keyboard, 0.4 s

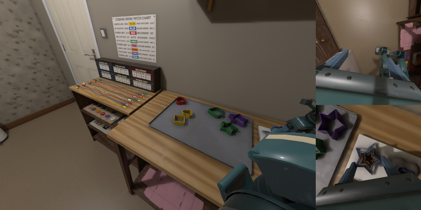R 597 405 385, -2 93 38, 100 0 5, 71. L -529 178 -62, 0 100 0, 85 0 53, 110. Base. Head -32 33. Camera 474, 0 55 84, 100 0 0

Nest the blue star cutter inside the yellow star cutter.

R> f24 x10
